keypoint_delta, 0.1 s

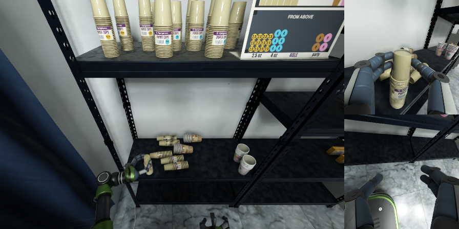R 218 842 191, 32 74 59, 94 -32 -10, 81, tips 0 -50 145, 12 48 147, -12 48 147. L -154 701 454, 63 1 77, 77 -1 -63, 35, tips 0 26 145, 12 -24 146, -12 -26 146. Base. Head 0 38. Camera 1437, 0 62 79, 100 0 0

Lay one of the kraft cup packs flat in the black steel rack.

R500500500496501500504499500t500500500i500500500m500500500 L497505502492497505516497488t500485496i500513496m500513496
